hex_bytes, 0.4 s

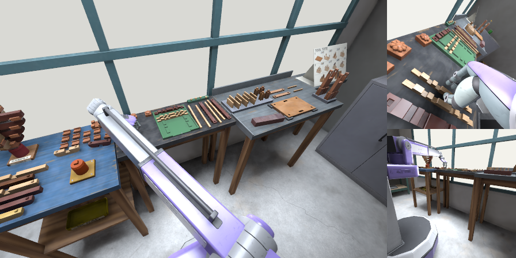R -345 632 664, 0 100 0, 92 0 39, 18, tips 15 31 122, 24 64 123, 6 63 123, -9 32 78, -18 32 70. Base. Camera 1487, 0 68 73, 100 0 0

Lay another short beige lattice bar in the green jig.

80381B8D3800800800CF2800800800800800800800800800800800800800800800800800800
